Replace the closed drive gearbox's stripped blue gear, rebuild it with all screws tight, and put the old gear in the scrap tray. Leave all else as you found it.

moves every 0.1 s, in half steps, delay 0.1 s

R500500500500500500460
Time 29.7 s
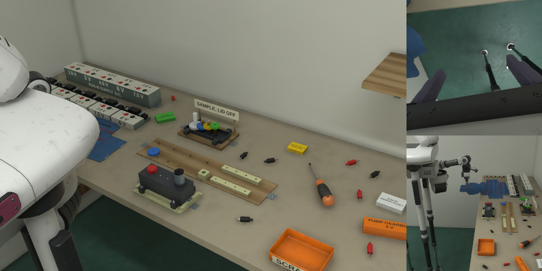C533 R388689505499600500588501452110e321658449

R510500502500494500460e504480503
R527500505499484498460e508454507
R550502511499468498500e518436527
R573504518500452500460
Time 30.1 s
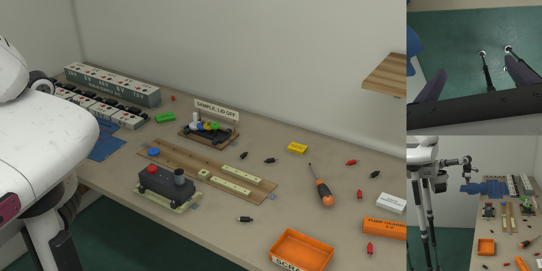C533 R391689505500600500591500459097e322653450

R595504521500440500460
R610504524500430500464e553446599
R615504526499426498500e566448604
R617504525499424498500e576452601
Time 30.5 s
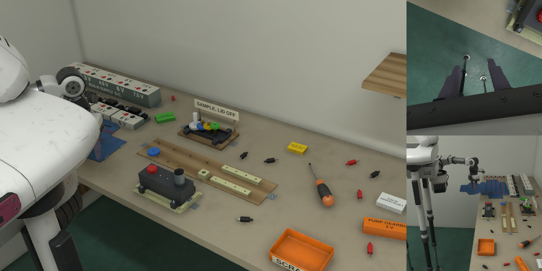C533 R412690510499600500600501504040e330640466

R617504525500424500500e580486610
R617504525500424500500e587504609
R611506526500428500500e586514598
R597504522500436500500e581500574
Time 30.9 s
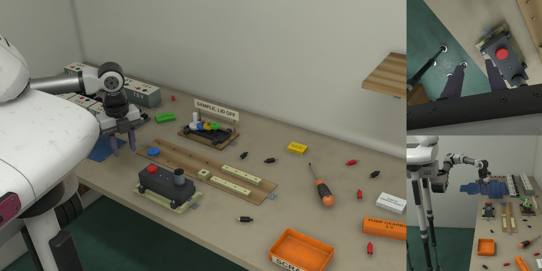C533 R436691516499600500583501555040e347635488

R577504516500450500500e566490548
R553502512502464499500e546496531
R529500508502480499500e523510520
R511500504
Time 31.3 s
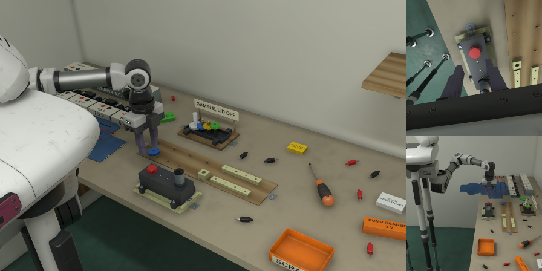C533 R451692519499600500561500579040e361634501

R503500501499498498500
hold
hold
R497508499
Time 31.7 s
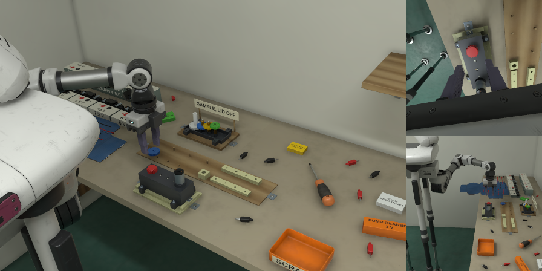C533 R452692519500600500559500580040e362636502

R497522499
R496538500
R496550500
R496552500
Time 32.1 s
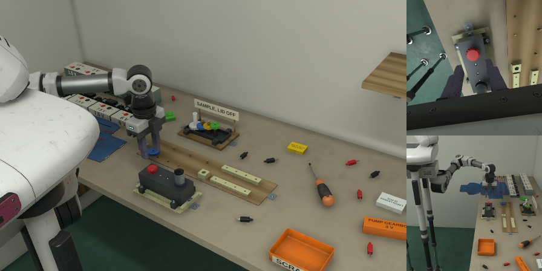C533 R451698519500600500559500580040e362638502

R496546500
R497538499
R497530499
R500520500
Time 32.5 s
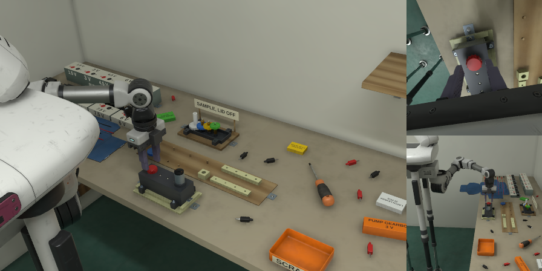C533 R450707519500600500560500580040e361642503

hold
R500502500
hold
hold
R500504500
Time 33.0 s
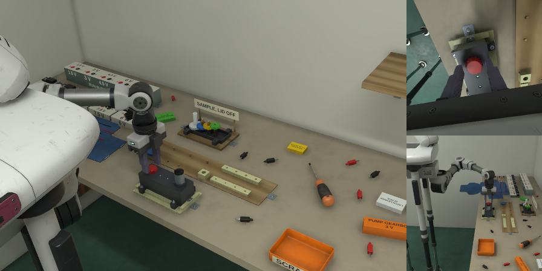C533 R450709519500600500560500580040e361643504

R500508500
R500512500
R500512500
R499508498
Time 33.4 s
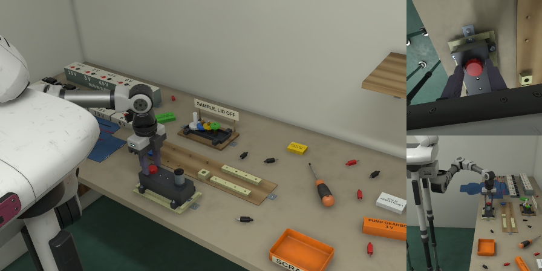C533 R450711519500600500560500580040e361644504

hold
R500500500
R501500502502500499460
hold
R500500500
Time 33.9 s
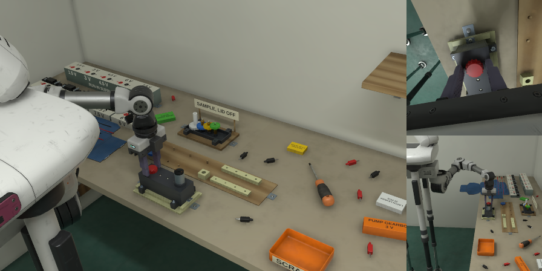C533 R450711519500600500560500580040e360644504

hold
hold
hold
hold
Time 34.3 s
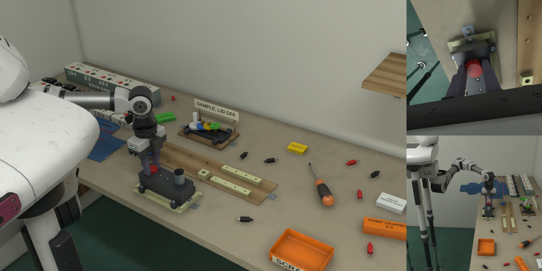C533 R450711519500600500560499580028e360644504

hold
R500492500
R500486500
R500482500
R500480500
R498476501
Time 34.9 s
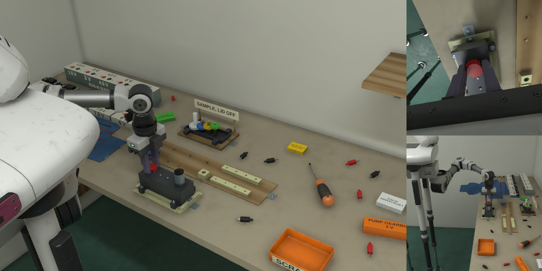C533 R450710519500600500560500580028e360643503

R496470502
R497468504
R495480504
R487492511
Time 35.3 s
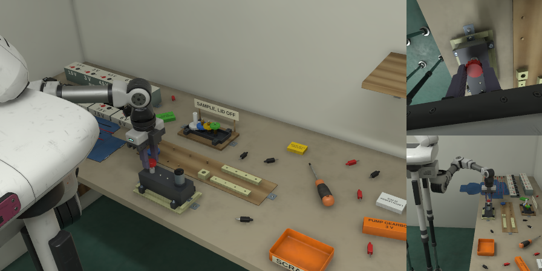C533 R450705519501600501560499580028e360642503

R480496514
R485498510
hold
hold
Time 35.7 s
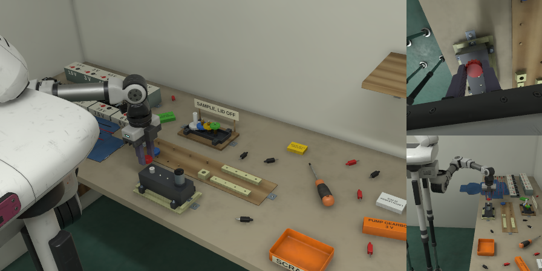C533 R447704521501600500559499580028e358642501

hold
R516500510
R536502523
R561504539
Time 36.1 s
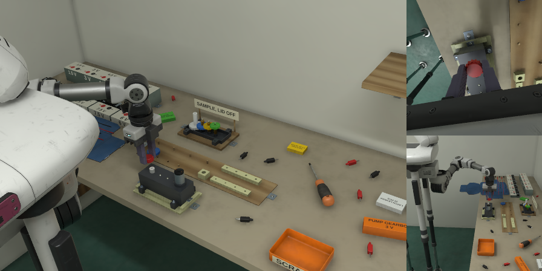C533 R449704523500600500560499580028e359642502

R578506551
R587512555500500500500
R584522553
R567536541
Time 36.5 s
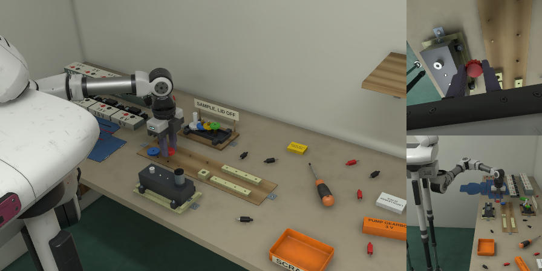C533 R465705533500600500560500580028e374643511

R544548527
R523558515
R512562507
R505556502
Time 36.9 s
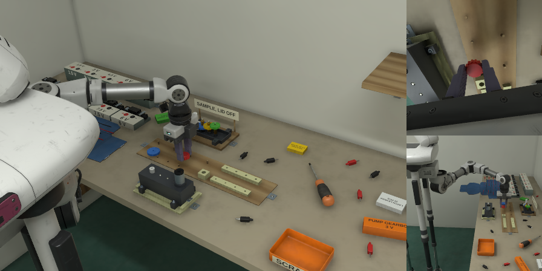C533 R473716539500600500560500580028e385648516

R500544500
R500524500
hold
R500500500
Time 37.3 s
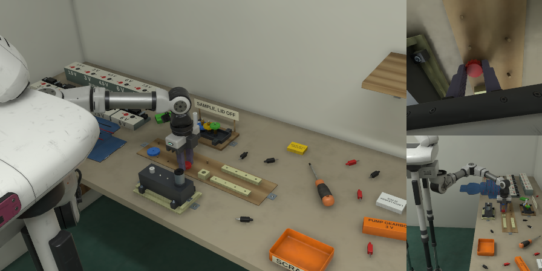C533 R474724539500600500560499580028e386653517

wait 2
R500504500
R500510500
R500512500
R500510500
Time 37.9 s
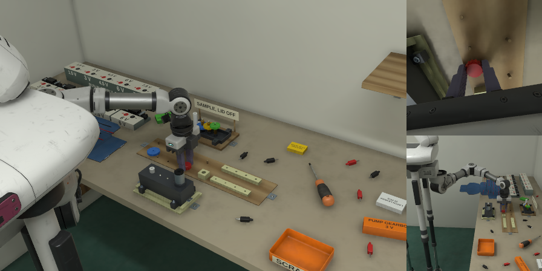C533 R474725539500600500560499580028e386653517

R500510500
R500512500
R500512500
R500500500
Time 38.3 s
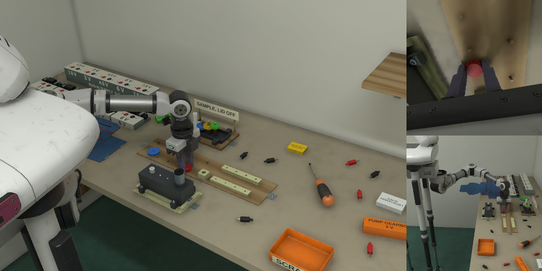C533 R474726539500600501560499580028e386654518

hold
hold
hold
hold
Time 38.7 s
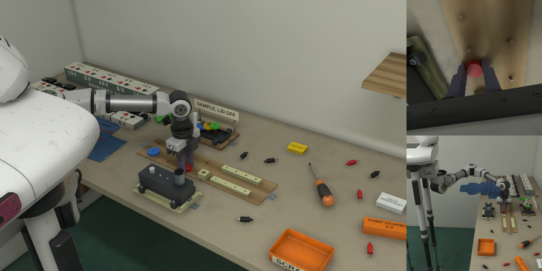C533 R474726539500600500560499580028e386654517

hold
R500500500500500500512
hold
hold
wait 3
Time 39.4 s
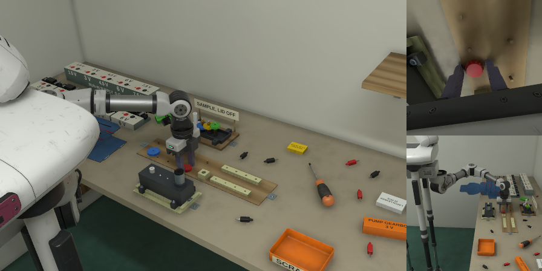C533 R474726539500600500560499580040e386654517

R500494500
R502478499
R505464497498498501515
R516458492497492499500
R532464484496482497500
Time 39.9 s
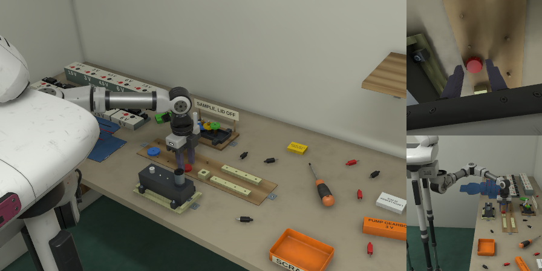C533 R475721539500600500559500581041e387651517

R553472472496466491500
R576480463494450487500
R595484454494438483500
R611484448495430480500
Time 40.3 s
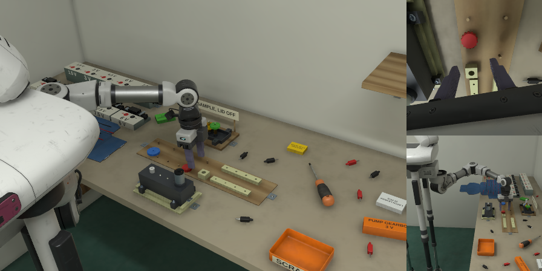C533 R487716532508600497533500594055e395650519

R616482446496428478500
R616482446498426479500
R615482448503426479500
R614482451506426479500
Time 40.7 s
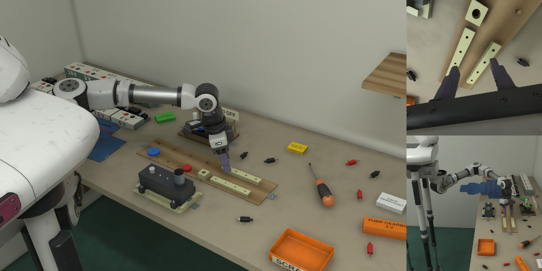C533 R512712521523597505482500598055e410646519

R611484455510426480500e601472484
R611486455513426480500
R610490453514426482500
R608494452515426486500
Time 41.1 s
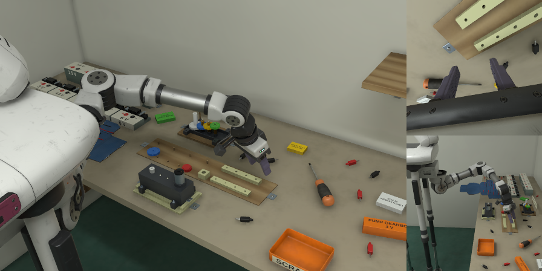C533 R533709513530593523439499580055e427641516

R607498455519426489500
R605500455522426489500
R602502455523426493500
R592506455522432496500
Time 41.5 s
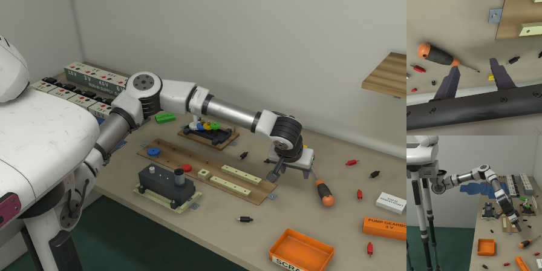C533 R556708503519585548407500538055e460640502

R573514462519442498500
R551522473513458500500
R531528482509474500500
R518528491505486502500
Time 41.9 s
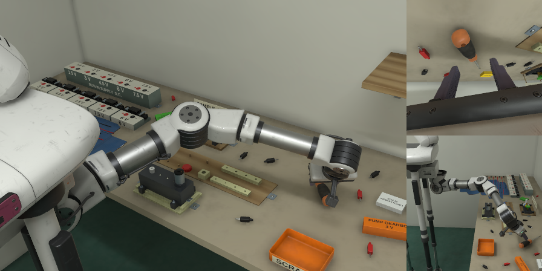C533 R573710494497578563400500495055e488653473

hold
hold
hold
R500502500
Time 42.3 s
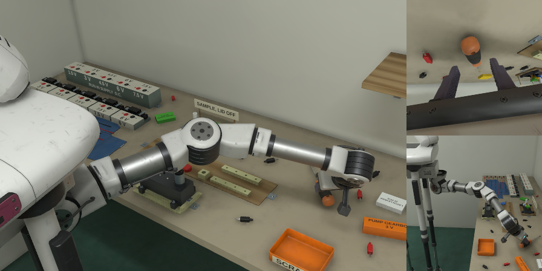C533 R575713494494577564400500491055e490655470

hold
hold
hold
R500502500
hold
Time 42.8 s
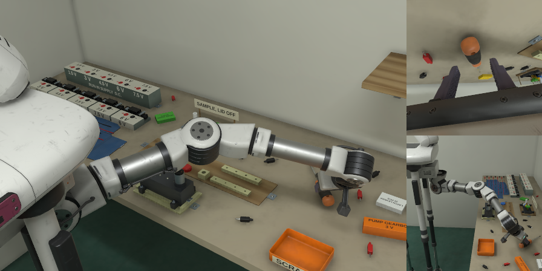C533 R575713494494577564400500491055e490655470

hold
hold
R499512503
R498526505500502500500
R499536507500504500500
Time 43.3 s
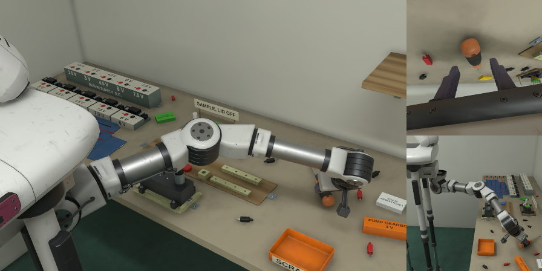C533 R575715494494577564400500491055e490656471

R498538510
R498534510
R499530507
R501524506
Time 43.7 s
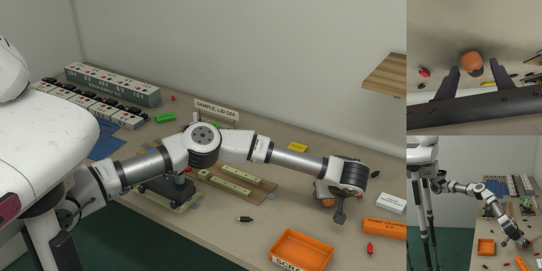C533 R574723496495577564400500492055e490660472

R500520504
R499512503
R499510503
hold
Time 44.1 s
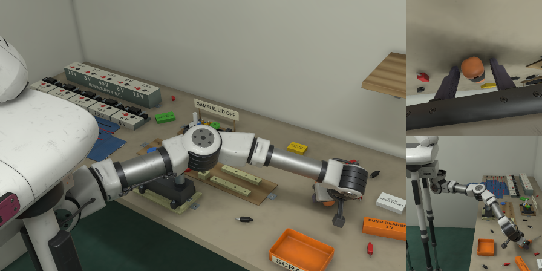C533 R575724496496576564400501493055e490661472

R499510503498500501497
hold
hold
hold
R496510502501500502497
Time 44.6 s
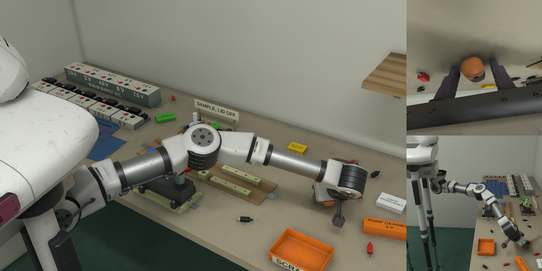C533 R575724496497577564400501493052e489661472

hold
R496510502499500503497
hold
R496510502499500503497
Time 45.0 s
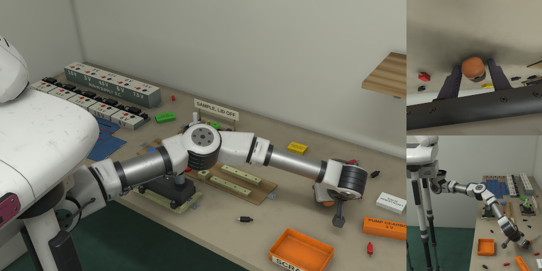C533 R575725496497576564400502493047e489661473

hold
R495510503499498503497
hold
R495510503499500503497
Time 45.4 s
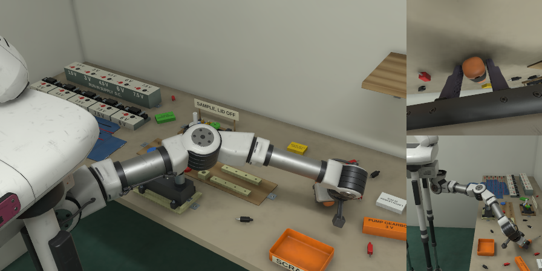C533 R575725496497576564400502493042e489661472

hold
R495510503499500503497
hold
R496510502499498503497
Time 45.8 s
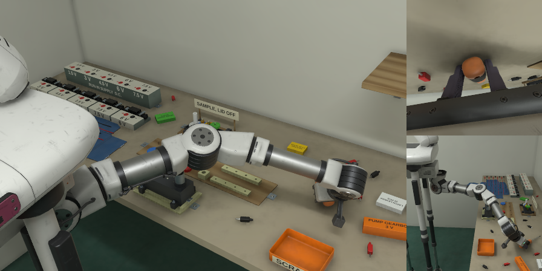C533 R575725496497576564400502494038e489661473

hold
R495510503499500503497
hold
hold
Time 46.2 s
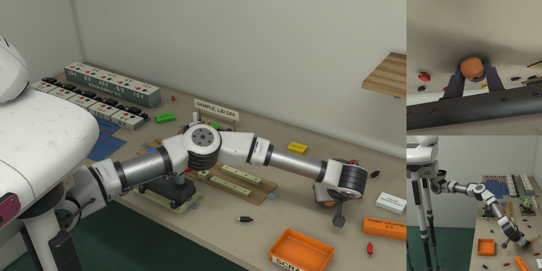C533 R575725496497576564400502493034e489661473

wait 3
R496506502
R496494502e504488498
R496474502e502472499
R498452501e500456500
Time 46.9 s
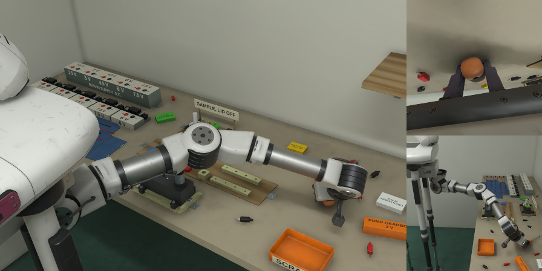C533 R575723497496577564400501493033e489660473

R497444499e502450499
R500456500e500460500
R500462500e504464498
R500464500501500502497e501464497
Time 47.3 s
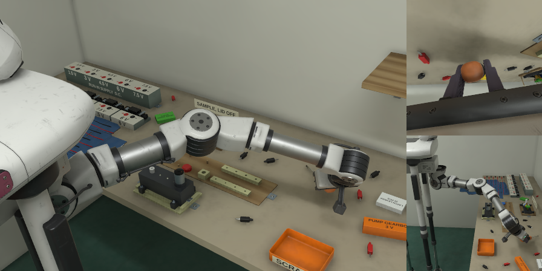C533 R574714497496577564400500493033e489651473

R499468498e503464496
R499482498500500500500e500476500
hold
hold
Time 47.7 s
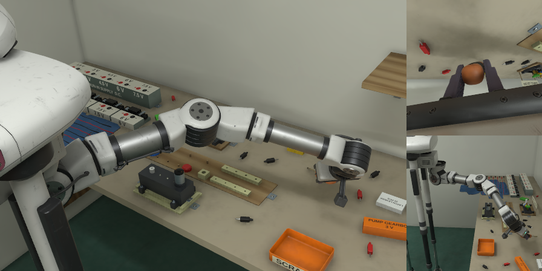C533 R574708497496577564400500493033e489644473

hold
hold
hold
hold
R487488506493498499500
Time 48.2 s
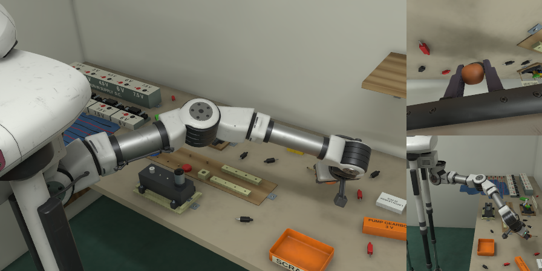C533 R574708497496577564400500493032e489644473

R471476514484496499500
R449458527472492498500
R433446535461492497500
R418434542453490494500
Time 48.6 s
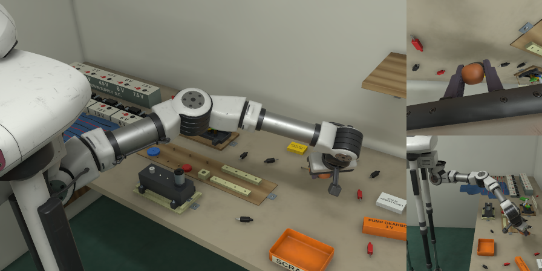C533 R569704499495583555400500490032e484639482

R411426546450488493500
R409424546449488491500
R409426546447488492500
R406430548446488491500
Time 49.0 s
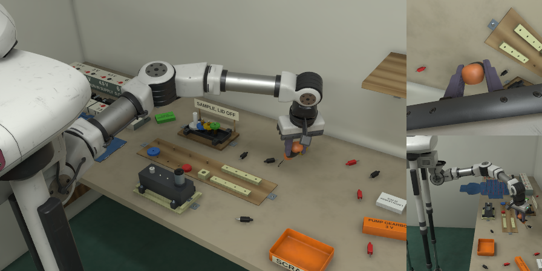C533 R548688509497598518402501482032e456630506

R404436549444488490500
R400446551442488486500
R397456553441486484500
R394474556440486482500
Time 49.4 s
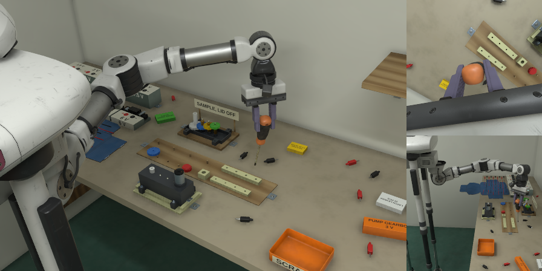C533 R530677518505598483403500474032e438632515

R395490558439486481500
R393500559438486479500
R396500560440488478500
R399500558448490481500
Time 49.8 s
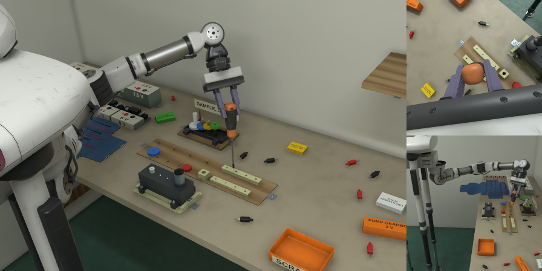C533 R508674530521581445407500464032e416645521

R408504554459490484500
R424516546475494490500
R442530535
R462538523
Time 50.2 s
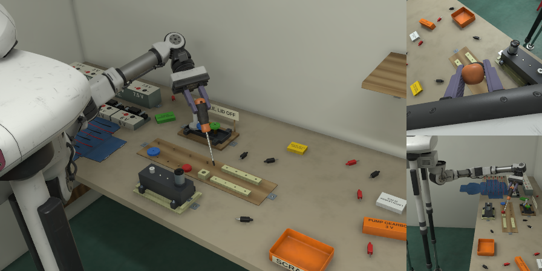C533 R488675541535557426409500458032e405656521

R479536512
R492524506
hold
hold
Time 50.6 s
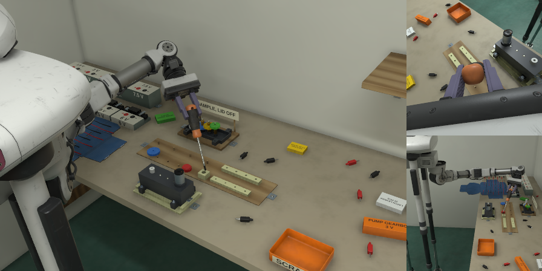C533 R483682545534557425409500458032e403659520

hold
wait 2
R499496498
hold
R500498500
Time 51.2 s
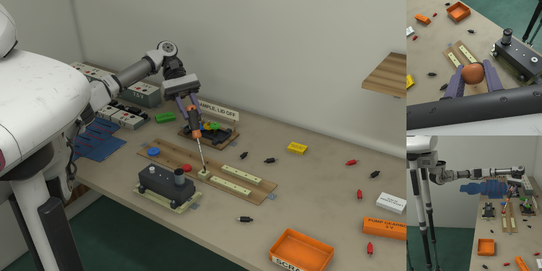C533 R483682544534557426409500458032e403659520

hold
hold
R500494500506492504500
R499488498514482506500
R497482499522468514500
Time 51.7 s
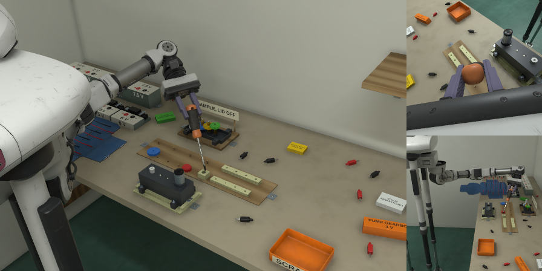C533 R483682544535559427410499456032e401658520

R496480500527460518500
R496482500525462519500
R495488498521466516500
R495502498517472516500
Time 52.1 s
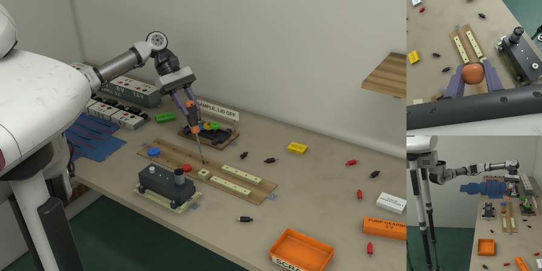C533 R482678544543574449424499435032e387652518

R493512499513476514500e466470490
R495520498510482511500
R496520497506488508500
R498516496
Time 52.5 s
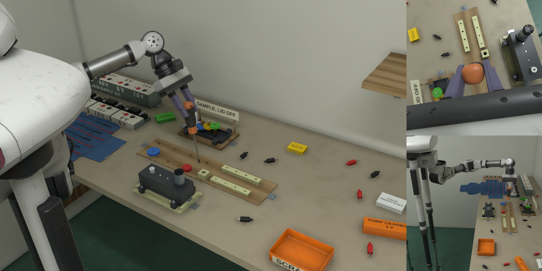C533 R481680544543583465437500422032e380646516

hold
R498500501
hold
hold
